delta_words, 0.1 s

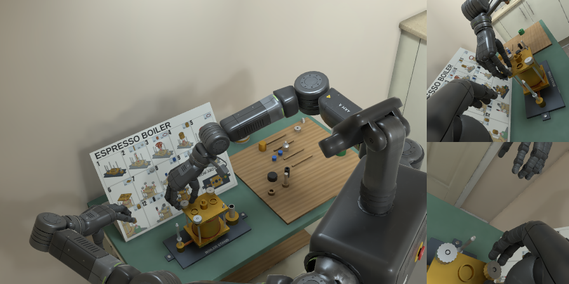R -148 1124 1012, -3 100 -1, -92 -3 -38, 27, tips 15 26 125, 24 67 126, 6 67 125, -10 41 65, -21 39 59. L -319 1072 857, 19 96 21, -61 28 -74, 96, tips 15 12 123, 21 -106 124, 4 -106 125, -13 -107 122, -28 -104 102. Base. Camera 1281, -4 66 75, 100 6 0

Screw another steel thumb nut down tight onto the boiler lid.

R right 0 ccw 18 close 1t500501500i500499500m500500500l500500501 L right 0 B500500500
